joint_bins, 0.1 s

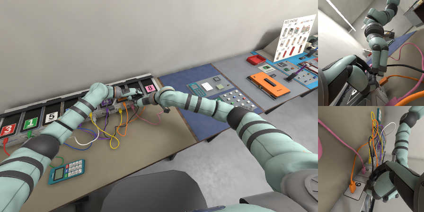R joints 56 35 -59 92 67 -35 -49, 548 23 823, 69 22 -69, -26 97 5, 0, tips 16 32 90, 16 47 90, 5 37 62. L joints 52 30 -39 69 124 -58 -51, 562 23 827, 5 -50 -86, -21 84 -50, 1, tips 16 -28 90, 15 -48 92, 5 -37 53. Torso joints 217. Base. Head -9 46. Camera 149 -13 1330, 57 -10 -81, -15 -99 2

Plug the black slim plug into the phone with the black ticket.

129 128 127 127 130 129 126 0 130 130 126 129 125 127 128 128 128 129 127 128 125 129 127 127 0 128 128 128 128 128 128 128 128 128 128 128 128 128 128 128
